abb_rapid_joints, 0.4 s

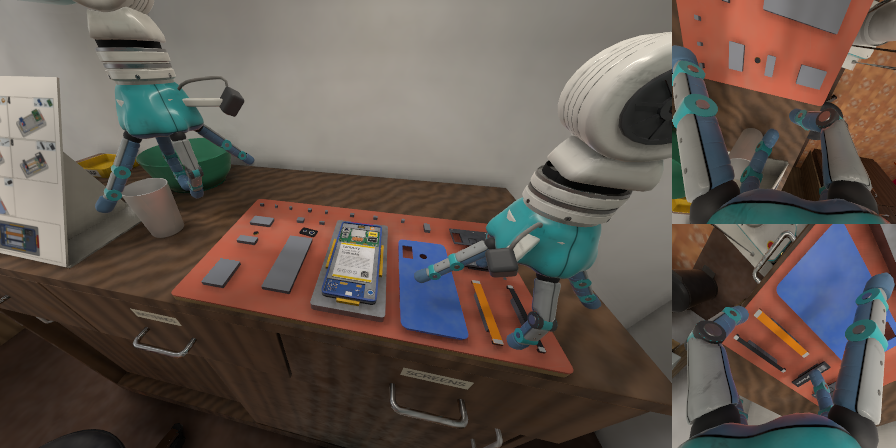R joints 54 39 -67 112 64 -91 77, 371 -139 56, 1 0 -100, 100 3 1, 98, tips 0 -56 124, 94 0 111, 0 55 123, -94 0 111. L joints 59 68 -63 117 -97 86 -58, 398 287 142, -1 0 -100, -49 -87 1, 22, tips 0 17 123, 96 0 109, 0 -18 123, -92 0 112. Torso joints 608. Base. Camera 161 19 292, 78 18 -60, 22 -98 0
T_ROB_R: MoveAbsJ [54.1,39.1,-66.9,111.6,63.9,-90.8,77.1], vmax, fine, tool0;
T_ROB_R: g_MoveTo 98.2;
T_ROB_R: Set_thumb [0.0,-56.2,123.6];
T_ROB_R: Set_index [93.6,0.0,110.9];
T_ROB_R: Set_middle [0.0,55.4,123.5];
T_ROB_R: Set_ring [-93.9,0.0,110.6];
T_ROB_L: MoveAbsJ [59.5,67.5,-62.8,116.6,-97.0,85.9,-58.5], vmax, fine, tool0;
T_ROB_L: g_MoveTo 21.7;
T_ROB_L: Set_thumb [0.0,17.3,123.0];
T_ROB_L: Set_index [96.1,0.0,108.7];
T_ROB_L: Set_middle [0.0,-17.7,123.5];
T_ROB_L: Set_ring [-92.0,0.0,112.2];
Set_torso [608.4];
Set_base [0.0,0.0,0.0];

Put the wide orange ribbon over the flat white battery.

T_ROB_R: g_MoveTo 86.4;
T_ROB_R: Set_thumb [0.0,-52.7,123.6];
T_ROB_R: Set_index [95.1,0.0,109.4];
T_ROB_R: Set_middle [0.0,47.3,123.5];
T_ROB_R: Set_ring [-94.9,0.0,109.1];
T_ROB_L: g_MoveTo 21.6;
T_ROB_L: Set_thumb [0.0,16.9,122.9];
T_ROB_L: Set_index [95.5,0.0,108.7];
T_ROB_L: Set_ring [-96.0,0.0,108.3];
